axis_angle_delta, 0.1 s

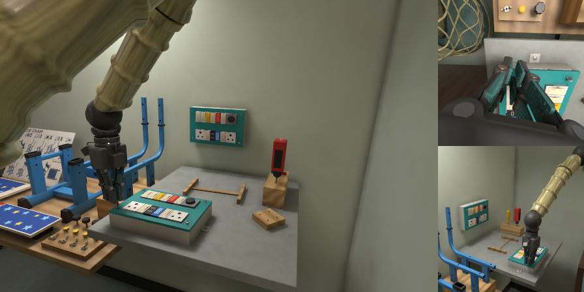R 486 -15 85, 0 0 -100, 100 -7 0, 8. Base. Camera 104 -576 394, 84 48 -25, 50 -87 3

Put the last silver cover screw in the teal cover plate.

position: 0.0 0.0 -0.3; gripper: 0.5
base: 0.0 0.0 0.0
